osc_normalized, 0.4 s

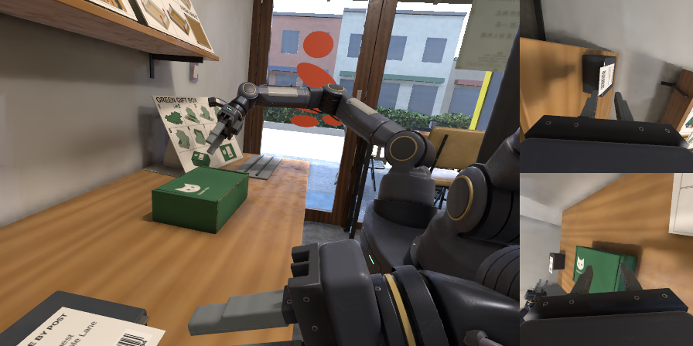R 630 -140 962, 29 69 -66, 20 -72 -67, 50. L 403 472 938, 93 0 -36, 36 1 93, 30. Base. Camera 355 634 1125, 15 -95 -28, -98 -18 9

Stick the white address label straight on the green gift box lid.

[0.002, 0.004, -0.001, 0.000, 0.000, 0.000, 0.09, 0.261, 0.009, -0.174, -0.001, -0.213, 0.004, 0.46, 0.000, 0.000, 0.000]
